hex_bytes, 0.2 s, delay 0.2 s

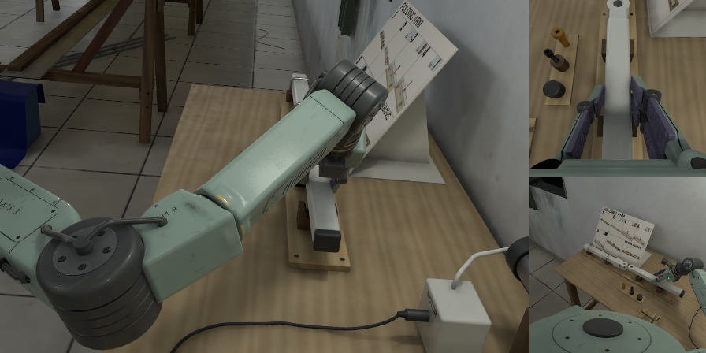R 127 430 825, 0 78 63, 100 0 0, 35. Base. Camera 513, 4 47 88, 100 -9 0

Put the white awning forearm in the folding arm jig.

84580385A800800800FFF800800800
